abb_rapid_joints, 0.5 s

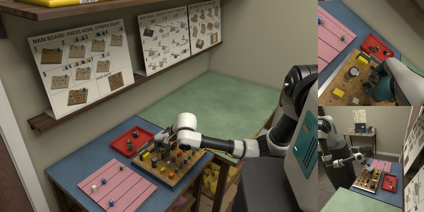R joints -6 20 109 -2 -73 38, 405 -370 33, -2 0 -100, 86 -51 -2, 4, tips 16 33 124, 16 59 126, 7 45 63, -10 43 56, -22 42 51. Torso joints 402. Base. Camera 303 387 735, 13 -85 -52, -99 -16 1
MoveAbsJ [-5.7,19.9,109.3,-2.0,-73.4,38.1], vmax, fine, tool0;
g_MoveTo 4.5;
Set_thumb [15.7,32.8,124.3];
Set_index [16.1,59.3,125.6];
Set_middle [6.7,45.1,62.5];
Set_ring [-10.0,43.1,55.9];
Set_little [-21.9,42.0,50.5];
Set_torso [401.8];
Set_base [0.0,0.0,0.0];

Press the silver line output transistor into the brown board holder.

MoveAbsJ [-5.6,20.3,109.1,-1.2,-72.9,37.3], vmax, fine, tool0;
g_MoveTo 0.0;
Set_thumb [18.0,48.6,119.2];
Set_index [18.3,44.1,120.3];
Set_ring [-10.3,42.5,55.8];
Set_little [-21.0,41.1,51.1];
Set_base [-0.2,0.0,0.0];
